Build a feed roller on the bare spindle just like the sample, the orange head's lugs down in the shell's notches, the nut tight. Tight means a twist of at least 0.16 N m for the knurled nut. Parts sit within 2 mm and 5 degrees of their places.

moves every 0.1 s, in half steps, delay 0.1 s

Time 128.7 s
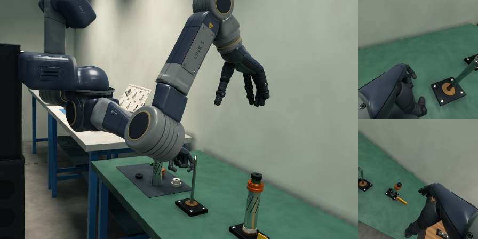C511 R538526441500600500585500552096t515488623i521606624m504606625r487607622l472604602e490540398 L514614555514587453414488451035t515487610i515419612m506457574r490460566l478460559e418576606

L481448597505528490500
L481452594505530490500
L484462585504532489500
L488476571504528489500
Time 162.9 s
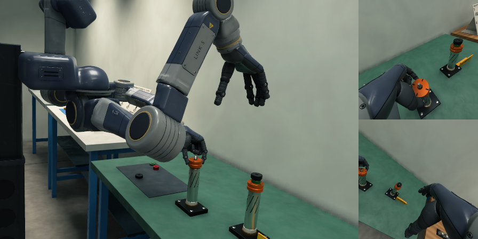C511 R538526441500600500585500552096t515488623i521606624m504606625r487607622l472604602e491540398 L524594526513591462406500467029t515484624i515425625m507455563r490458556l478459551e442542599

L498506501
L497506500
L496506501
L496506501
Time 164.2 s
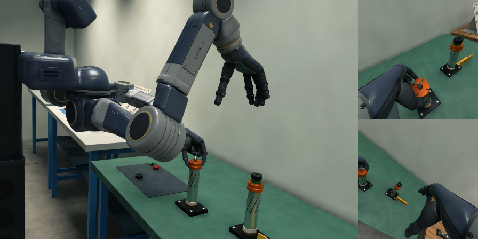C511 R538526441500600500585500552096t515488623i521606624m504606625r487607622l472604602e491540398 L524596526513591462406500467029t516484624i515425625m507455563r490458556l478459551e442544599

Lt500486499i501509500m500500501
Lt500501502i500492502m500501505r500501502l500500501
Lt500517501i500475500m500500506r500501504l501502502
Lt500525498i500472497m500500506r500501506l501501504
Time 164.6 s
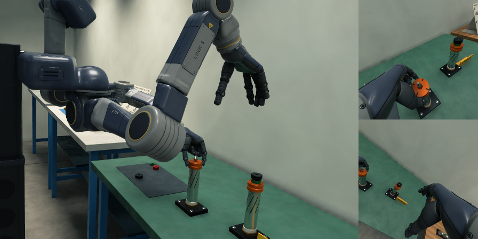C511 R538526441500600500585500552096t515488623i521606624m504606625r487607622l472604602e491540398 L524596526513591462406500467033t516485626i515420627m507456566r490458557l478459551e442544599

Lt500520498m500500506r500501504l501502507
Lt499514497m500501505
Lr500500502
Lt500503499i500499500r500500502l500500502
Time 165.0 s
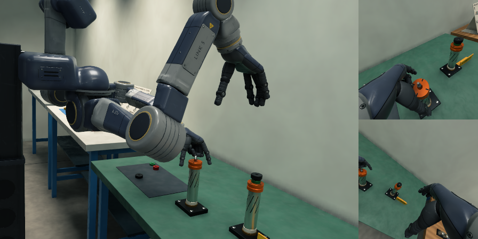C511 R538526441500600500585500552096t515488623i521606624m504606625r487607622l472604602e491540398 L524596526513591462406500467070t515510624i515395624m507456573r490459562l479461558e442544599

Lr500500502
Lr500500502
hold
L498488501r500501501
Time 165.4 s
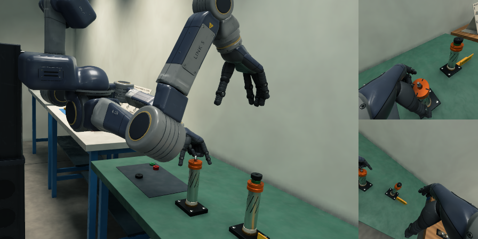C511 R538526441500600500585500552096t515488623i521606624m504606625r487607622l472604602e491540398 L524596526513591462406500467072t515512623i515394624m507457574r490459565l479461560e442544599

L498470501r500501501
L497444503
L494420505e496454501
L486430526t500498501i500502501
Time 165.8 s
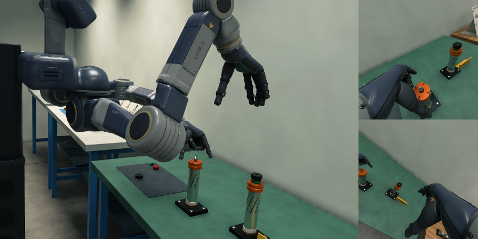C511 R538526441500600500585500552096t515488623i521606624m504606625r487607622l472604602e491540398 L524587527513591462406500467072t515512623i515394624m507457574r490460566l479461560e441541599

L471470558501496502500
L462508581500492500500t500495501i500501500e443504547
L460530591500490500500t500491502i500504501l500500499e434514549
L460538591500492500500t500496501l501500500e429518546
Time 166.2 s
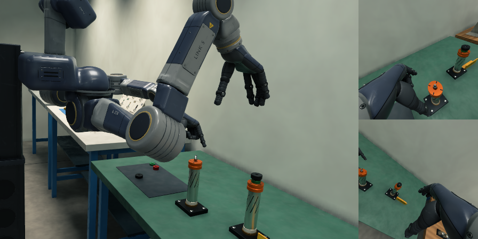C511 R538525441500600500585500552096t515488623i521606624m504606625r487607622l472604602e491540398 L519583540515592463407500463065t515508624i515399625m507457574r490460566l479461560e433536606

L460540588501492502500t500495501i500504501
L460538585501492502500t500490502i500508502m500500497r500500498l500499498
L460538585500492500500t500498500i500498499m500500501r500499500l499500500e428522531
L460538588500492500500t500501499r500500501l500500501e425520526
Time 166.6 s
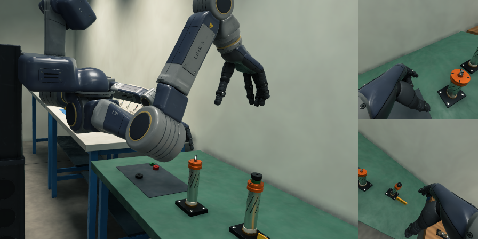C511 R538526441500600500585500552096t515488623i521606624m504606625r487607622l472604602e491540398 L511591559517592464410500457052t515499626i515408628m507457572r490460565l479461558e418541615

L459538589500492500500i500496498r500500501e425518521
L460540588501492502500t500500499i500501499e431516515
L460538588501492502500t500498499i500503499e434518510
L460538588500490500500t500497500i500504500e436520506
